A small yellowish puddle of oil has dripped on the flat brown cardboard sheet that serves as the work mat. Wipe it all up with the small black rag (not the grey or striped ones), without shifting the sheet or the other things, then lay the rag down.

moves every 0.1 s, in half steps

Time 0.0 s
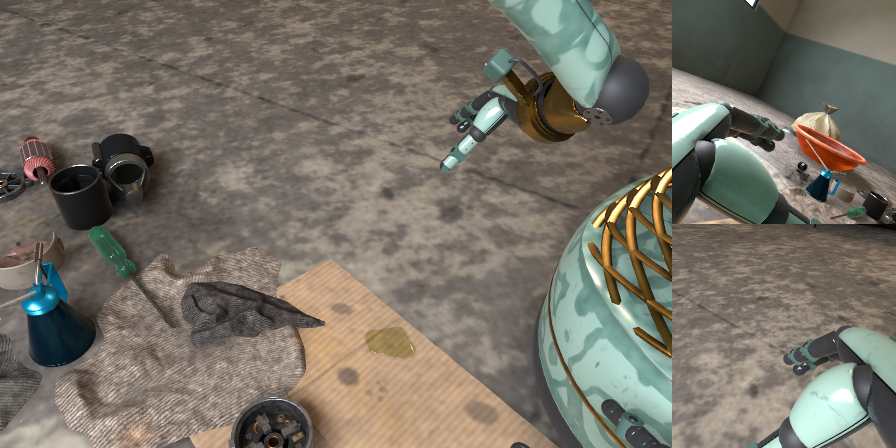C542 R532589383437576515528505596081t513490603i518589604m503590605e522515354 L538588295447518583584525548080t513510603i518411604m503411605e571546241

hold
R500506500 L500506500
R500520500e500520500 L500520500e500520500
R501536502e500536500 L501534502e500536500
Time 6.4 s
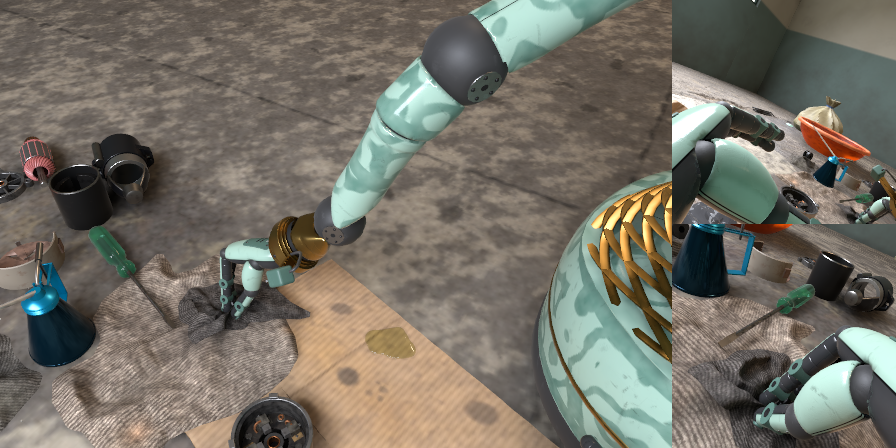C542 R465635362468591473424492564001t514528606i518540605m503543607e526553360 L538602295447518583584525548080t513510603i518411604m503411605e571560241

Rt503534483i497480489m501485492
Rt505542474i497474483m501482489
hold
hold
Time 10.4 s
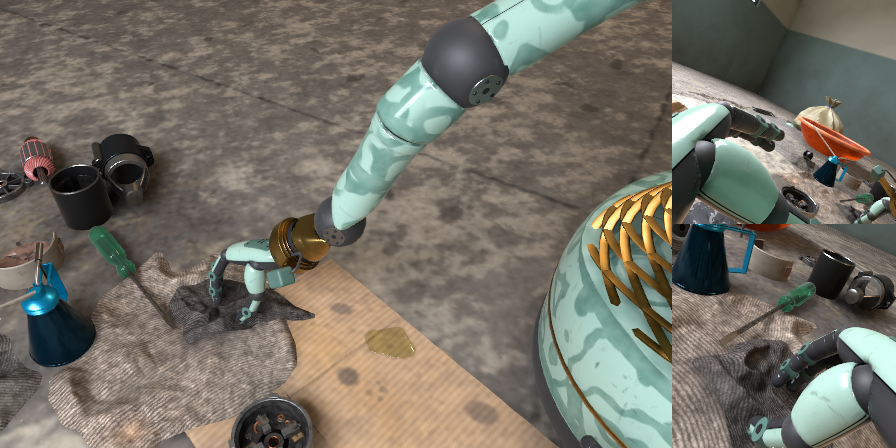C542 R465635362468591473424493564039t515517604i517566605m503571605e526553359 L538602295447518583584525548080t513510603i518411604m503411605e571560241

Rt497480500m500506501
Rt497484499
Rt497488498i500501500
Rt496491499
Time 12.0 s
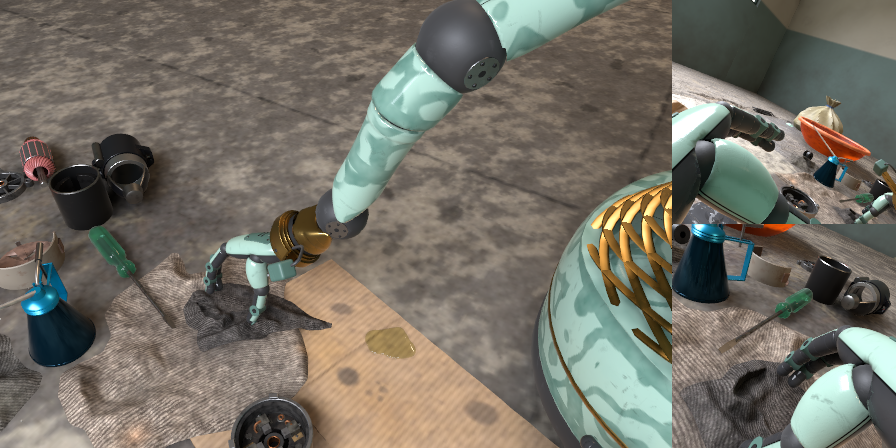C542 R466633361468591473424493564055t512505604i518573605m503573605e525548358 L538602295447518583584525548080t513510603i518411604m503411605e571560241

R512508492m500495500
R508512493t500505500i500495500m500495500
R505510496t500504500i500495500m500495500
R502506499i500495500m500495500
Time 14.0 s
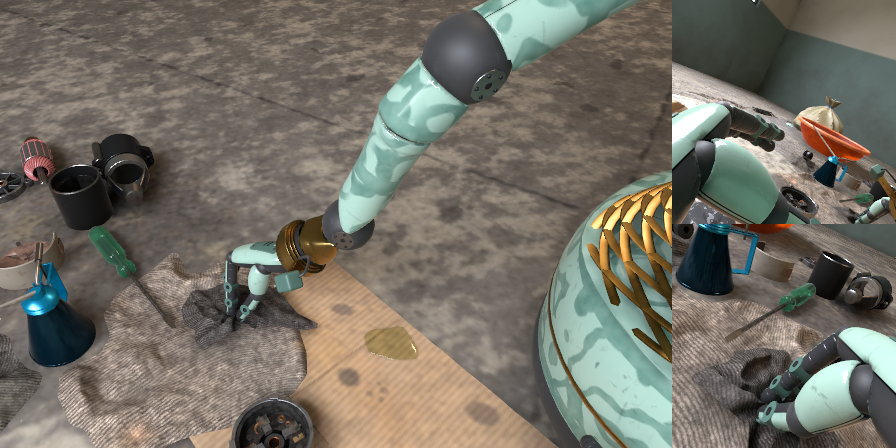C542 R467635360468591473424492564003t513531605i518543606m503550606e526551357 L538602295447518583584525548080t513510603i518411604m503411605e571560241

Rt500507499m500499499
Rt500508499
Rt501517493i498489495m500492497
Rt504532483i497479489m501487494
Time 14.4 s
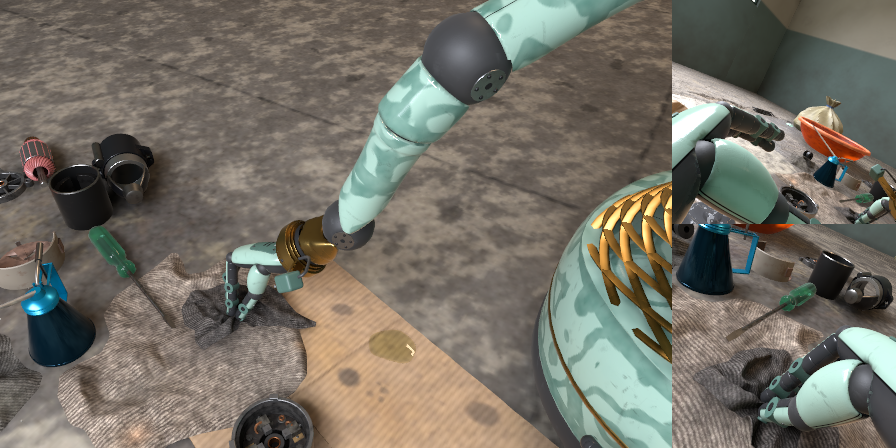C542 R467635360468591473424492564000t512534605i517543606m503550606e526551357 L538602295447518583584525548080t513510603i518411604m503411605e571560241

Rt506541472i496471482m501482491
Rt507540474m501485493
Rt507538475
Ri496472483
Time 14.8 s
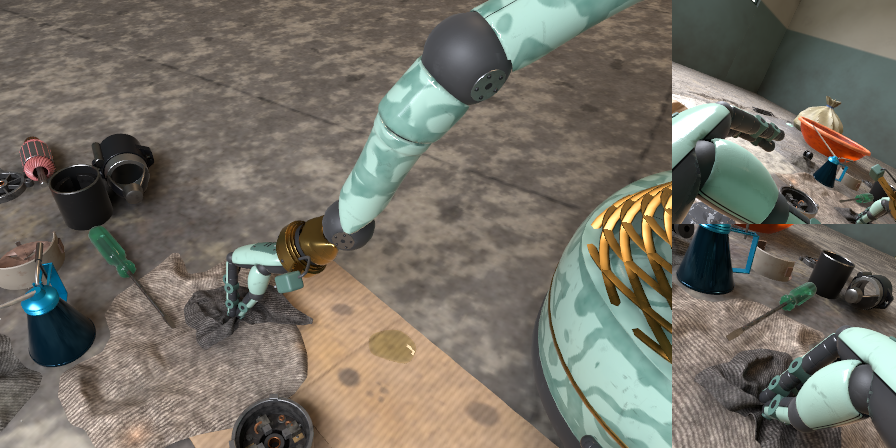C542 R467635360468591473424492564000t511537604i519542606m504547605e526551357 L538602295447518583584525548080t513510603i518411604m503411605e571560241

hold
hold
hold
R501484502
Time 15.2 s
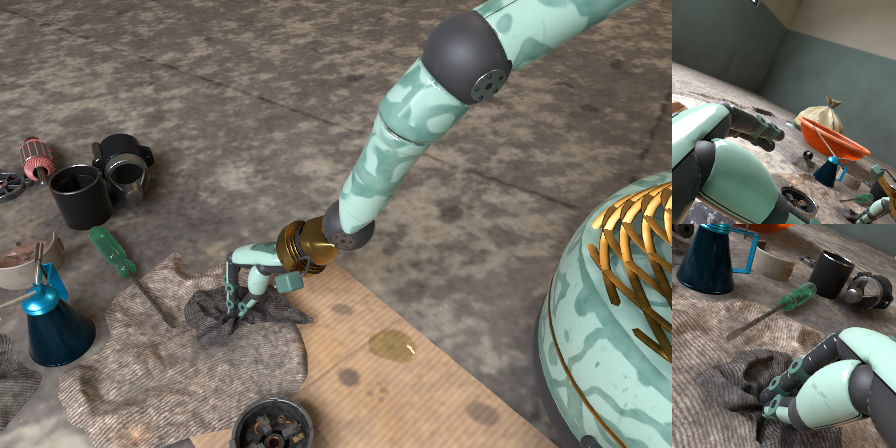C542 R467635360468591473424493564000t511537604i518542606m504547605e526551357 L538602295447518583584525548080t513510603i518411604m503411605e571560241

R503466501
R506448498
R510442497
R508460498
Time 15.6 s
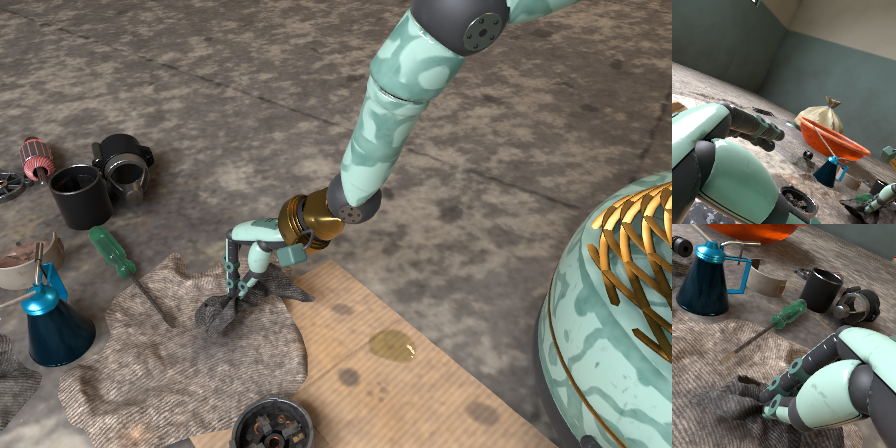C542 R469624360468591473424492564000t511537604i518542605m504547605e523539355 L538602295447517583584525548080t513510603i518411604m503411605e571560241

hold
hold
hold
hold
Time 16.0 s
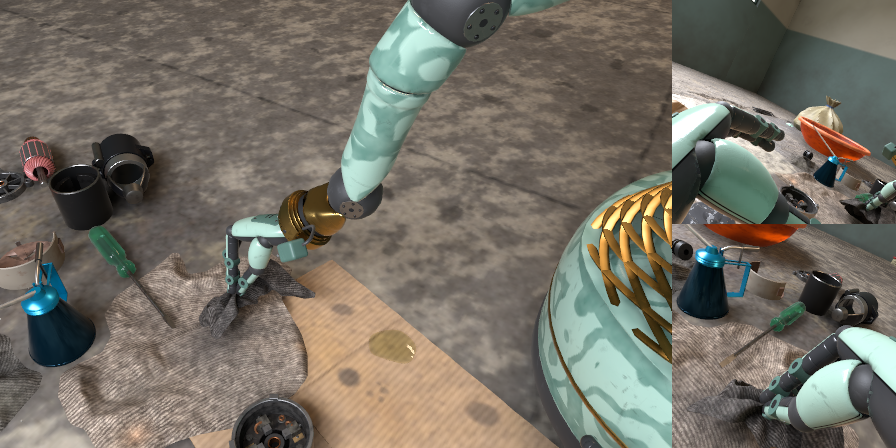C542 R469624360468591473424492564000t511537604i518542605m504547605e523537355 L538602295447518583584525548080t513510603i518411604m503411605e571560241

hold
hold
hold
hold
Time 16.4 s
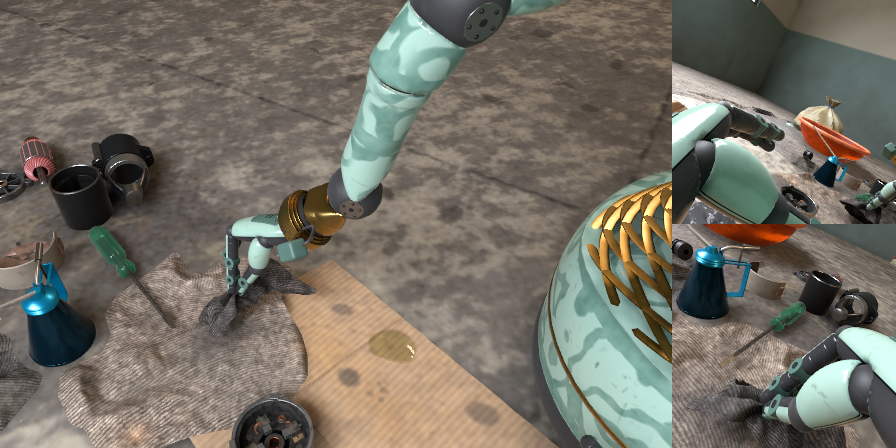C542 R469624360468591473424492564000t511537604i518542605m504547605e523537355 L538602295447518583584525548080t513510603i518411604m503411605e571560241

hold
hold
R518472496499494496500
R539448492496490495500
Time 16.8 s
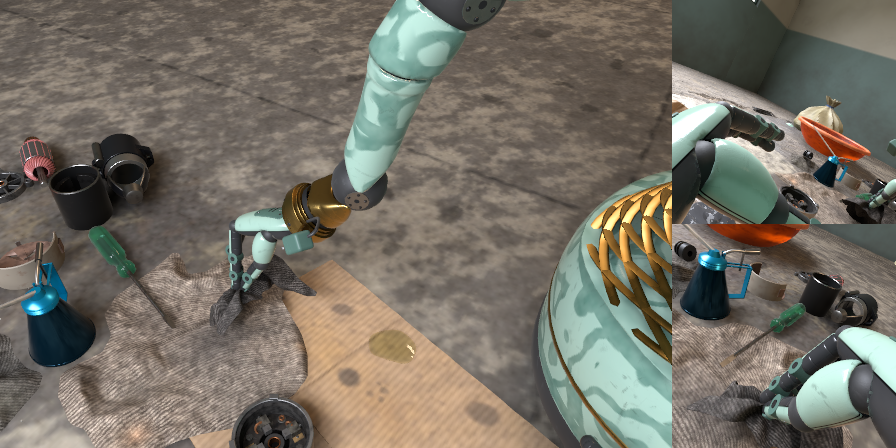C542 R472620359470591471422494562000t511536604i518542606m504547605e522534355 L538602295447518583584525548080t513510603i518411604m503411605e571560241

R562456484494486496500
R579478479496484493500
R589496476496484493500e506484486
R593504474494484494500
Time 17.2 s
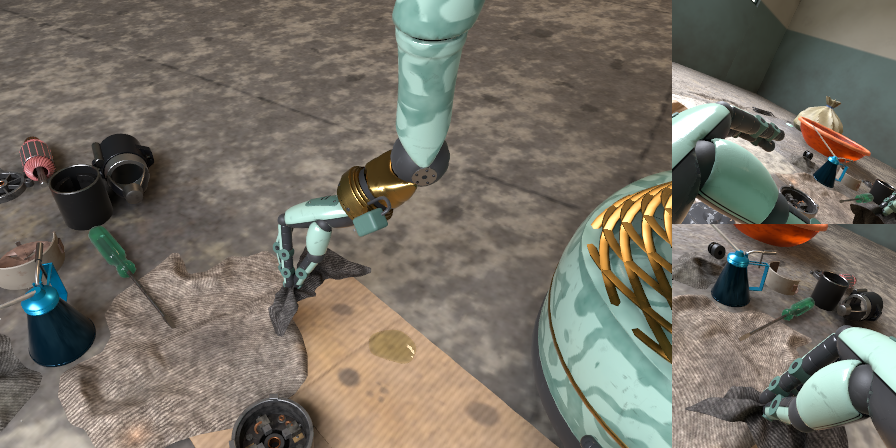C542 R489615355477591466415499553000t510536604i518542605m504547605e522524354 L538602295447517583584525548080t513510603i518411604m503411605e571560241

R595508476493484492500
R595510476495484491500e497510505
R595512476496482493500
R587510478496484493500
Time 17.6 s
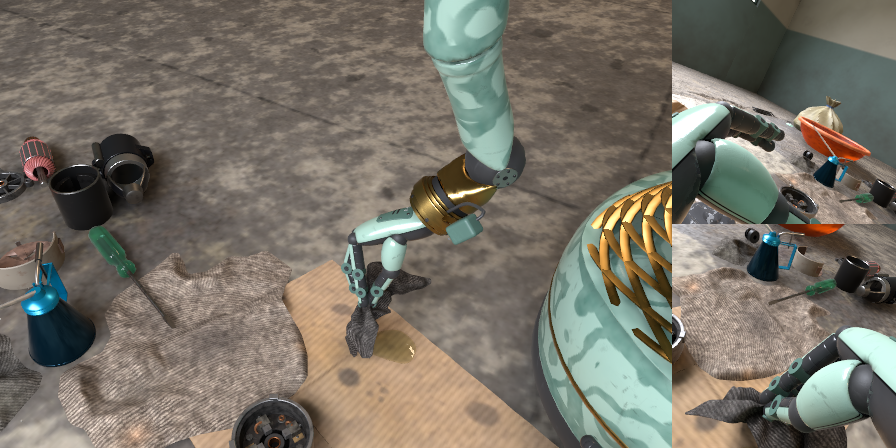C542 R510617349486591461410505543000t510536604i518542605m504547605e523527353 L538602295447518583584525548080t513510603i518411604m503411605e571560241

R556506484496490495500
hold
hold
R501500502
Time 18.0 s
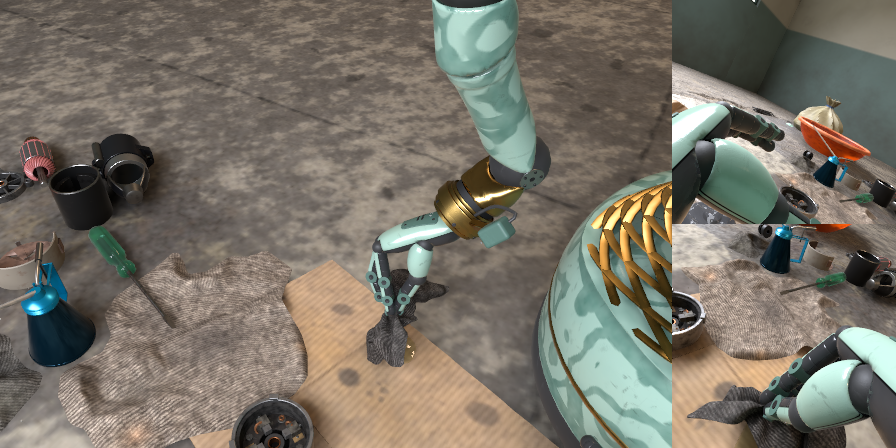C542 R514618348489591459409507540000t510536604i518542605m504547605e523529351 L538602295447518583584525548080t513510603i518411604m503411605e571560241

hold
hold
R500500500
hold
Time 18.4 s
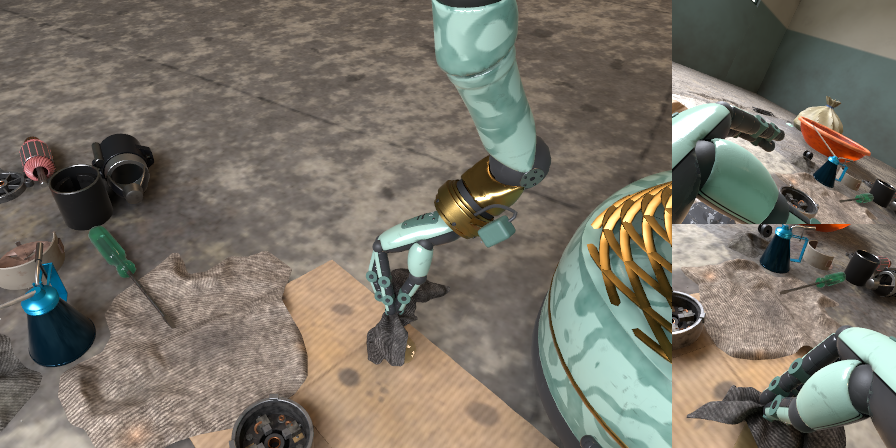C542 R514618348489591459409507540000t510536604i518542605m504547605e523529351 L538602295447518583584525548080t513510603i518411604m503411605e571560241

hold
hold
hold
hold
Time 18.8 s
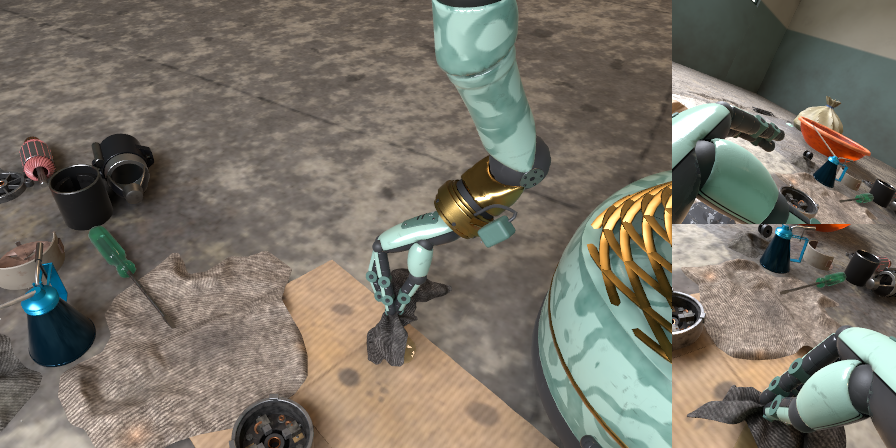C542 R514618348489591459409507540000t510536604i518542605m504547605e523529351 L538602295447518583584525548080t513510603i518411604m503411605e571560241

hold
hold
hold
hold
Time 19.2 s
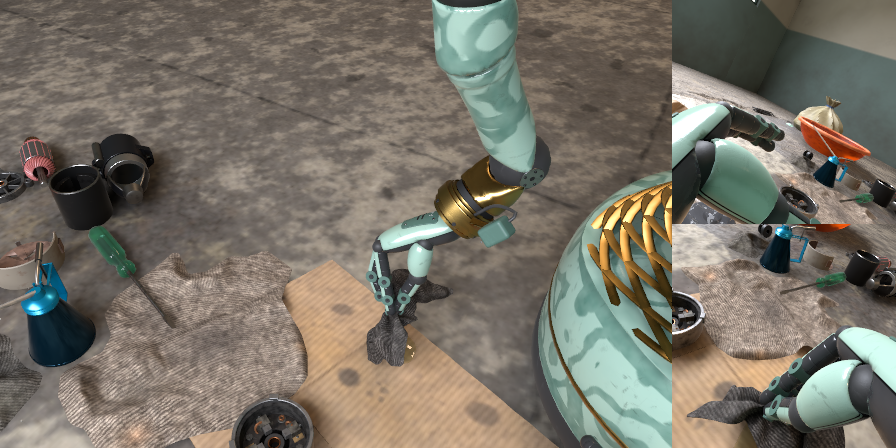C542 R514618348489591459409507540000t510536604i518542605m504547605e523529351 L538602295447518583584525548080t513510603i518411604m503411605e571560241

hold
hold
hold
hold
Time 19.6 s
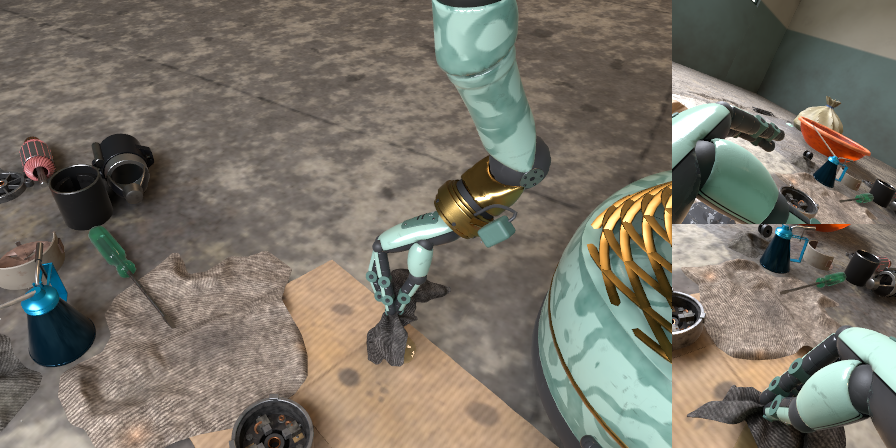C542 R514618348489591459409507540000t510536604i518542605m504547605e523529351 L538602295447518583584525548080t513510603i518411604m503411605e571560241

hold
hold
hold
hold
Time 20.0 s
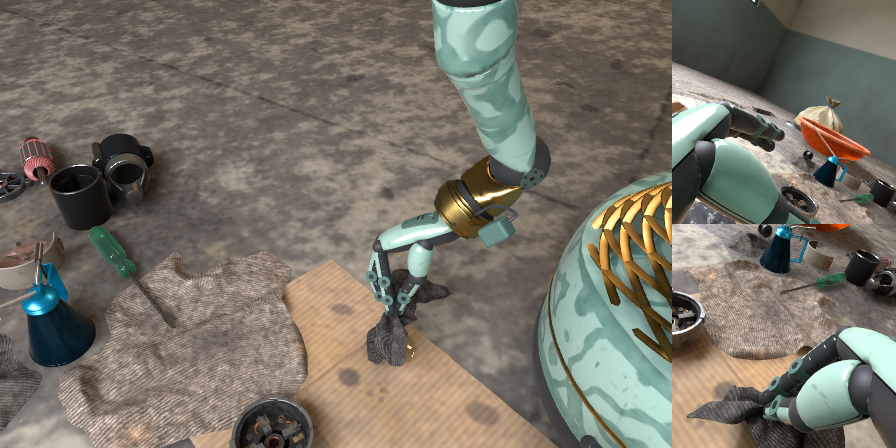C542 R514618348489591459409507540000t510536604i518541605m504547605e523529351 L538602295447518583584525548080t513510603i518411604m503411605e571560241

hold
hold
hold
hold
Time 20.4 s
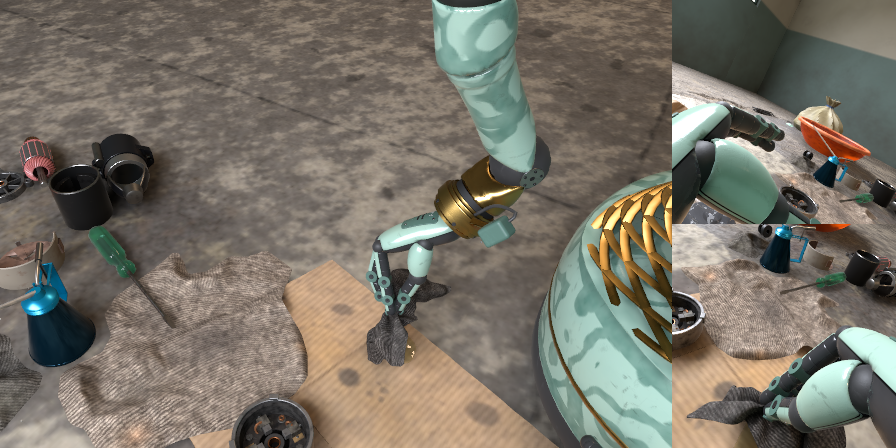C542 R514618348489591459409507540000t510536604i518541605m504547605e523529351 L538602295447518583584525548080t513510603i518411604m503411605e571560241

hold
hold
hold
hold
